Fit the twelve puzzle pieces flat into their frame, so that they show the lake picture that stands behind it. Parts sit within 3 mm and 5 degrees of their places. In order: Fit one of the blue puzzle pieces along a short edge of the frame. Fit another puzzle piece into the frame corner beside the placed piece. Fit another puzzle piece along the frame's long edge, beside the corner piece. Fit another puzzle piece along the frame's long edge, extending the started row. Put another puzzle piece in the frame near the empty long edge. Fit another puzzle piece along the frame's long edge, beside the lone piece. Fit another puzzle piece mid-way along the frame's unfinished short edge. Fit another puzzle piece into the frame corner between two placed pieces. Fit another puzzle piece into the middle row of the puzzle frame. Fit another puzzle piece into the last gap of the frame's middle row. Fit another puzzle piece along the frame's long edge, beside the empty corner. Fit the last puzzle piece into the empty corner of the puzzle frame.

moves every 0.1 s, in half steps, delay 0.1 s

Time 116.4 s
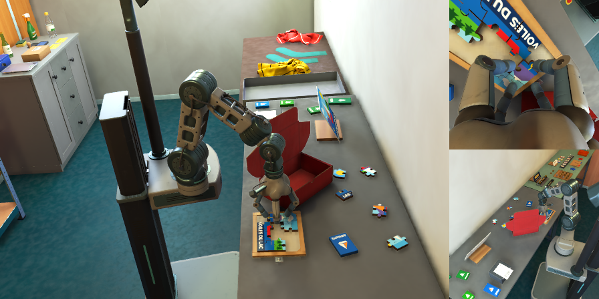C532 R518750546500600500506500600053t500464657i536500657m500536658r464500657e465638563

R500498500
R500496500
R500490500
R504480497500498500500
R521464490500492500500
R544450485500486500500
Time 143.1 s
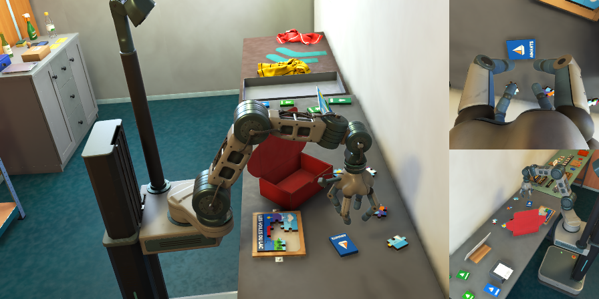C532 R575729515500600500554500584056t500462657i538500657m500537657r462500657e503645514

R590548596500478500500
R589548594498478499500e586562556
R578546584499482497500e573560551
R565542570502484496500
R548536550501488498500
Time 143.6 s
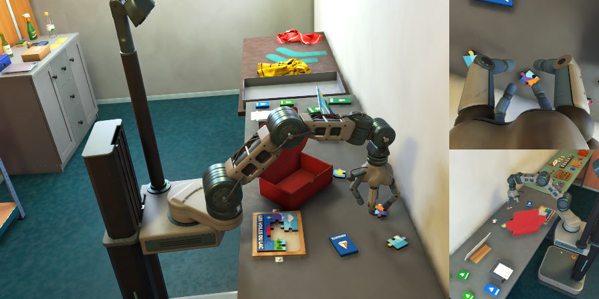C532 R597742540499600500537501593056t500462657i538500657m500537657r462500657e527659529

R532530530
R516518513501498498500
R505506503
R502500501
hold
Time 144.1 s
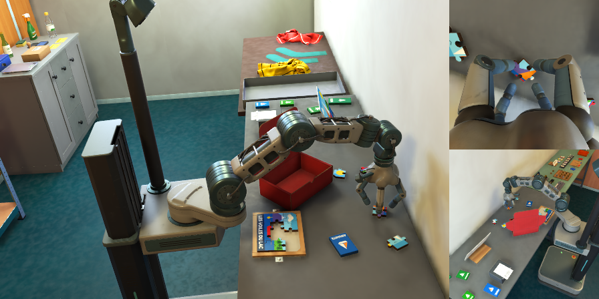C532 R604748546500600500532500595056t500462657i538500657m500537657r462500657e534666534

R500500500
hold
R500502500
R502512501500498500500
R506524501
R504524500
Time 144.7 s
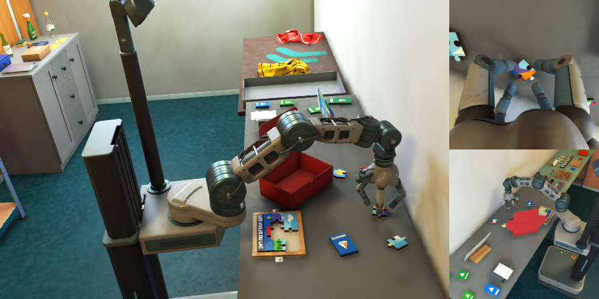C532 R604749546500600500532500595056t500462657i538500657m500537657r462500657e535666534

R502520501
hold
hold
hold
R500502500t500504500i496500500m500495500r504500500
hold
